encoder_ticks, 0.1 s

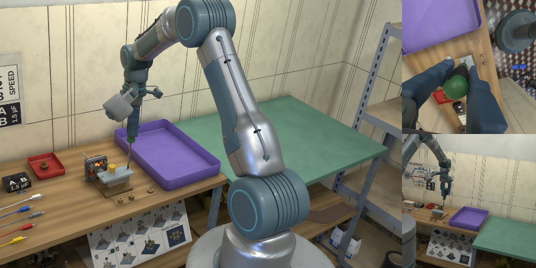R joints 24 42 86 -1 52 -60, 599 -255 216, 0 -1 -100, -59 80 0, 32. Torso joints 260. Camera -208 717 930, 44 -76 -48, -82 -55 12
2321,2523,3025,2042,2643,1364,32,260

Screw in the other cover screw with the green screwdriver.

2317,2523,3030,2043,2638,1490,0,260
